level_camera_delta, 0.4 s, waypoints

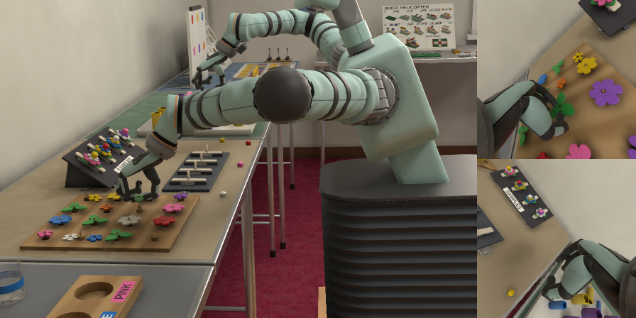R -97 301 1774, 0 100 0, -100 0 -4, 17, tips 14 18 90, 14 60 91, 6 36 62. L -220 422 1181, 1 100 0, 98 -1 18, 6, tips 14 -25 90, 15 -51 92, 5 -36 56. Base. Camera 453, -1 28 96, 100 4 0

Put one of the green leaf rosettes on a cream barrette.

R500500500500500500499i500500500m500500499 L516483558500513500499t500498499i500502499m500500499 B500500500
